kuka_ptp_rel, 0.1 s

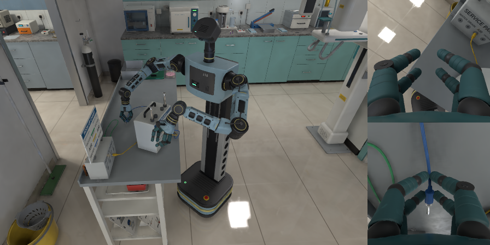R joints -18 74 -6 88 77 -58 -135, 376 -516 896, 13 4 -99, -69 72 -6, 0, tips 19 -7 132, 19 9 131, -19 14 130, -19 -12 130. L joints 59 34 -58 108 -134 80 -36, 557 68 1131, 53 -24 -81, -17 -97 17, 25, tips 19 21 131, 19 -21 131, -19 -21 131, -19 20 132. Torso joints 847. Base. Camera 1118 783 1928, -58 -55 -60, -68 73 -1

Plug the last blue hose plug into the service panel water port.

R: PTP_REL {A1 -6.39, A2 -2.04, A3 9.34, A4 3.78, A5 -4.21, A6 -2.55, A7 8.26}
L: PTP_REL {A1 0.04, A2 0.02, A3 0.05, A4 0.01, A5 0.08, A6 0.04, A7 -0.03}
